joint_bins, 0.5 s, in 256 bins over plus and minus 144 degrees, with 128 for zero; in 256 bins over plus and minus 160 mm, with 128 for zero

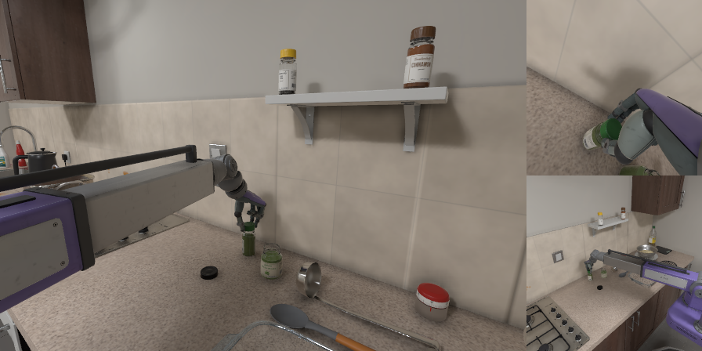R joints -14 91 280 -16 -57 29, 898 182 101, 0 1 -100, 99 -17 -1, 30, tips 14 22 122, 23 67 123, 6 68 122, -8 29 64, -17 31 56. Torso joints 703. Camera 287 -304 436, 80 56 -22, 58 -82 1

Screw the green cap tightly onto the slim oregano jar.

125 128 162 115 112 160 42 128 128 128 128 128 128 128 128 128 128 128 128 128 128 128 128
